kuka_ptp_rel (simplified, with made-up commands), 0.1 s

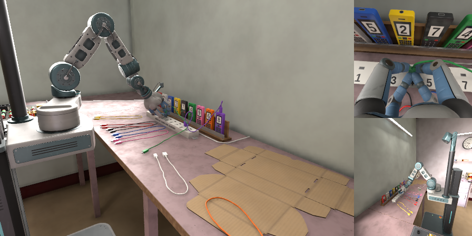R joints -69 72 32 125 -4 -19 128, 604 149 52, 66 2 -75, -49 -74 -46, 10, tips 0 -22 156, 18 0 155, 0 7 152, -10 0 153. Torso joints 581. Base. Camera -40 -921 416, 54 79 -30, 83 -56 1

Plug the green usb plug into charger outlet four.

GRIP(0.0)
SET_thumb({thumb_x 0.0, thumb_y 3.2, thumb_z -3.2})
SET_index({index_x -4.1, index_y 0.0, index_z -5.0})
SET_middle({middle_x 0.0, middle_y -4.3, middle_z -5.1})
SET_ring({ring_x 4.1, ring_y 0.0, ring_z -5.1})
